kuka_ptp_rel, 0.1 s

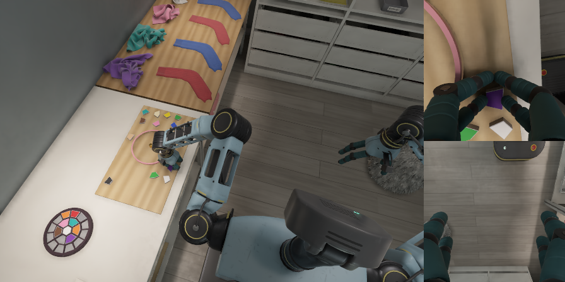R joints 105 52 -72 107 -71 115 150, 412 -213 1091, 0 0 -100, 0 100 0, 112, tips 19 -66 131, 19 66 131, -19 66 131, -19 -66 131. L joints 114 -8 127 118 -92 -53 -23, 342 456 808, 10 -2 -99, -17 -99 0, 0, tips 19 7 130, 19 -9 130, -19 -17 131, -19 17 131. Torso joints 630. Base. Camera -54 178 1791, 49 12 -86, 28 -96 2

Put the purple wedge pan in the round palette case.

L: PTP_REL {A1 0.12, A2 -0.10, A3 -0.13, A4 0.07, A5 -0.17, A6 -0.11, A7 0.10}
L: GRIP(0.1)
